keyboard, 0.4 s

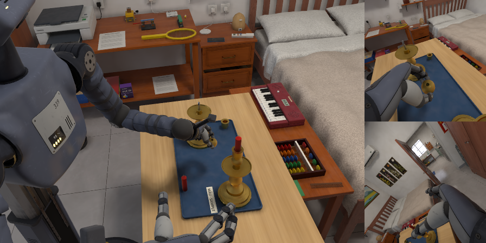R -6 449 312, 26 18 95, 96 2 -27, 96, tips 15 -12 123, 21 106 124, 4 106 125, -13 107 122, -28 104 102. L 58 847 876, 47 88 1, 3 -1 -100, 29, tips 15 -24 124, 25 -68 125, 7 -67 125, -11 -43 56, -22 -42 51. Camera 1005, -4 64 76, 100 6 0

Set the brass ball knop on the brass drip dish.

L> a18 r49 w80 e9 x15
